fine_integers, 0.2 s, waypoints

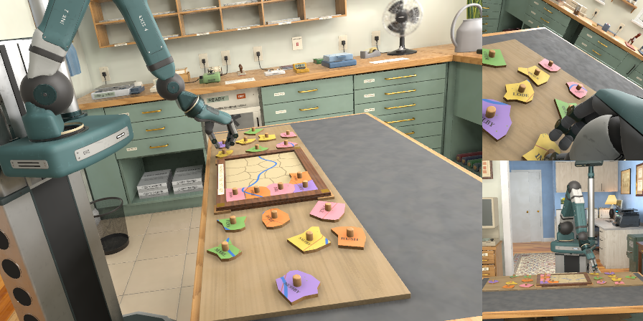R 365 293 48, -9 21 -97, 92 40 0, 14, tips 15 32 125, 24 62 126, 6 62 125. Camera 814 -698 377, -35 87 -34, 94 33 -12
36458,29334,4783,-16135,-24621,-1881,1449,1500,3216,12452,2437,6165,12559,608,6166,12534

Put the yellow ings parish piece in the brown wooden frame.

36485,29350,3680,-16108,-24610,-1888,392,1500,3816,12452,2337,5565,12559,608,5666,12534
